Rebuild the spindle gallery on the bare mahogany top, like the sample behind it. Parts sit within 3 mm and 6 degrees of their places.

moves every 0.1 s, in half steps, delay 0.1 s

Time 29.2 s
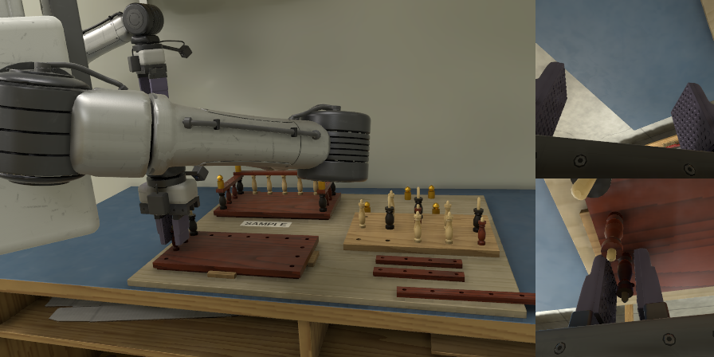C516 R451584456500600500596500471019e523536416 L429527544500600500547500412094e354506561

R514410502500500500509
R534426504
R560452504
R588476507
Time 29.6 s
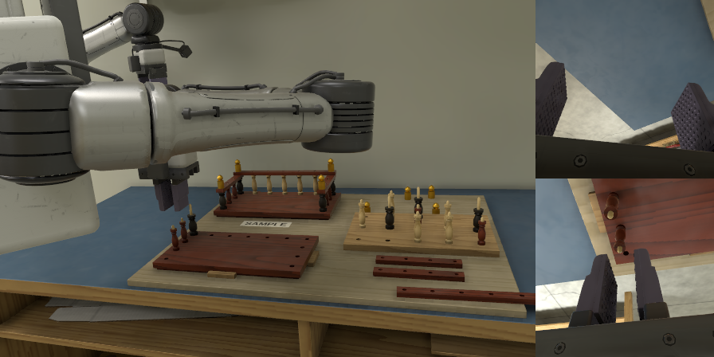C516 R456567457500600500596500471024e526525412 L429527544500600500547500412094e353506561

R604492509
R608498510
R608498510
R608498510
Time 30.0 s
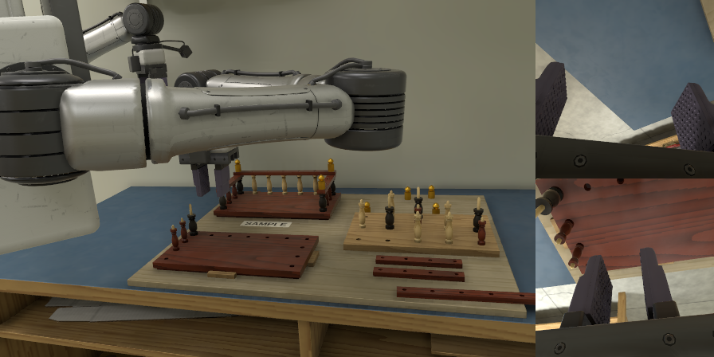C516 R477565459499600500596501471028e533524397 L429527544500600500547500412094e353506561

R610498510
R610498510
R608498510
R608498510
